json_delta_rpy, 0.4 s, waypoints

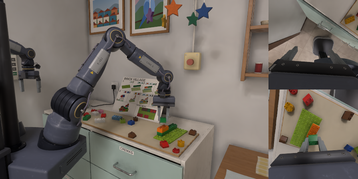R 348 -563 95, 0 0 -100, -4 100 0, 30. L 358 259 213, 0 0 -100, 0 -100 0, 110. Base. Camera -544 -595 400, 96 21 -17, 21 -98 0

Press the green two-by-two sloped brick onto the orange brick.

{"right": {"position": {"x": 20.7, "y": -21.4, "z": -8.3}, "rotation": {"roll": -0.1, "pitch": -0.1, "yaw": -27.4}, "grip": 0.00}, "left": {"position": {"x": 0.0, "y": 0.1, "z": 0.0}}}
